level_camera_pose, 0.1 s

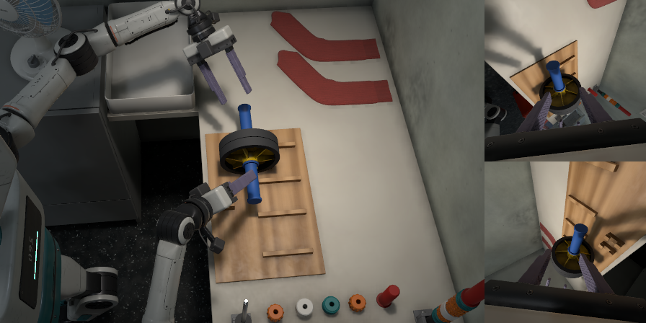R 27 1132 572, 51 53 67, -68 73 -5, 66. L 14 1126 829, 48 65 -59, 84 -54 7, 66. Base. Camera 1303, 3 87 49, 100 -3 0
R507783393551553567432573495066 L503781457548565441584446507066 B500500500

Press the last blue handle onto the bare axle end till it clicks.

done
